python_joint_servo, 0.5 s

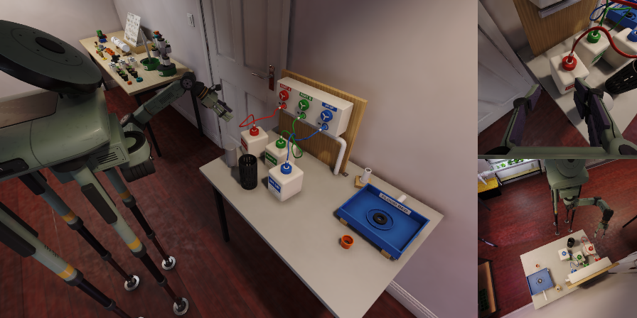R joints -92 81 62 114 81 76 8, 696 202 230, 60 -33 -73, -48 -88 0, 60. Torso joints 614. Base. Camera 316 -769 864, 29 68 -67, 89 -45 -7
arm.servo_j([-1.614, 1.414, 1.085, 1.993, 1.412, 1.326, 0.137])
arm.gripper.move(0.060)
torso.move(0.614)
base.move(0.000, 0.000, 0.000)

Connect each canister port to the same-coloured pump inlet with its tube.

finish()
